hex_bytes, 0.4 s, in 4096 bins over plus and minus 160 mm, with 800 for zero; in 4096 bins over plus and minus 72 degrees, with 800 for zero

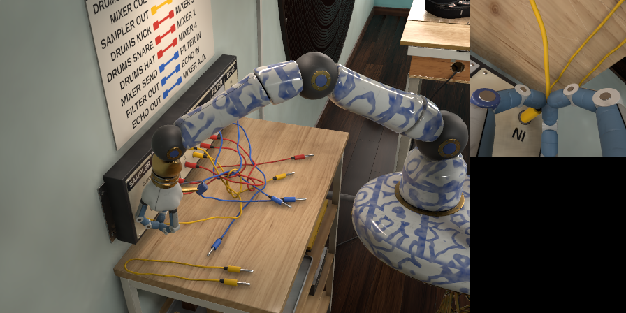R -220 804 914, -23 97 9, -22 3 -97, 0, tips 0 -10 132, 8 4 132, -2 4 132. Base. Camera 896, -3 56 83, 100 5 0

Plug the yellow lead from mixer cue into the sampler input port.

8108057FB800800800FFF8007E980D81C8118167F081B8108028007FE
